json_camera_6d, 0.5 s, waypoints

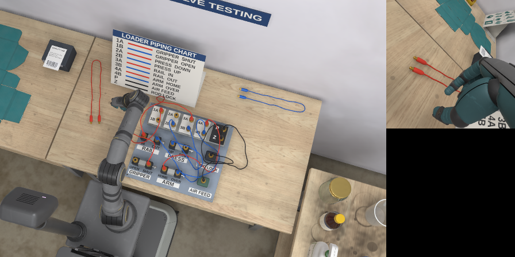R -315 -88 1912, -1 27 96, -94 -34 9, 12, tips 13 22 104, 13 57 106, 5 37 62. Base. Camera 1957, 2 -29 -96
{"arm": {"position": [-0.315, -0.088, 1.912], "rotation": [-0.352, 0.900, -0.258, -0.936, -0.340, 0.090], "gripper": 0.012, "thumb": [0.013, 0.022, 0.104], "index": [0.013, 0.057, 0.106], "middle": [0.005, 0.037, 0.062]}, "base": [0.000, 0.000, 0.000]}

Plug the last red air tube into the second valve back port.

{"arm": {"position": [-0.436, -0.083, 1.968], "rotation": [0.043, 0.950, -0.311, -0.999, 0.036, -0.028], "gripper": 0.012, "thumb": [0.013, 0.022, 0.104], "index": [0.012, 0.057, 0.105], "middle": [0.005, 0.036, 0.063]}, "base": [0.000, 0.000, 0.000]}
